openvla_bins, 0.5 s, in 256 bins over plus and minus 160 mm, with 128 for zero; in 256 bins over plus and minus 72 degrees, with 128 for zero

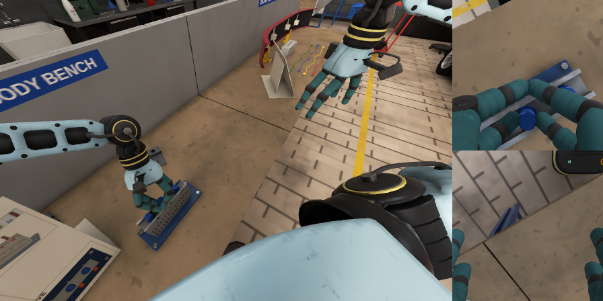R 259 -128 401, 0 61 79, -90 35 -27, 112, tips 19 -66 131, 19 66 131, -19 66 131, -19 -66 131. L -186 148 426, 21 87 45, -89 36 -28, 0, tips 19 7 128, 19 -6 128, -19 -14 131, -19 14 131. Base. Camera 568, 0 -61 -79

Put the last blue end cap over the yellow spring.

128 128 128 128 128 128 255 128 128 128 128 128 128 128 128 128 128 128 128 128 133 135 128 128 128 0 128 126 127 128 131 127 128 132 127 128 125 126 128 128 128
